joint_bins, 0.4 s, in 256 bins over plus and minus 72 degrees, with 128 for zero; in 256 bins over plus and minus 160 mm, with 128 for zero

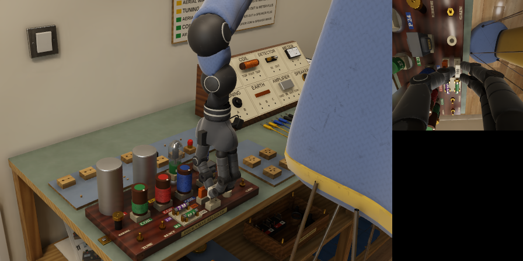R joints 91 12 -121 128 -63 -16 24, 437 20 89, -4 1 -100, -100 5 4, 7, tips 0 -15 176, 15 14 178, -15 14 178. Torso joints 861. Base. Camera -166 665 670, 65 -62 -44, -68 -73 4

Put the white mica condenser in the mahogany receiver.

127 128 127 127 128 127 127 0 128 128 128 128 128 128 128 128 128 128 128 128 128
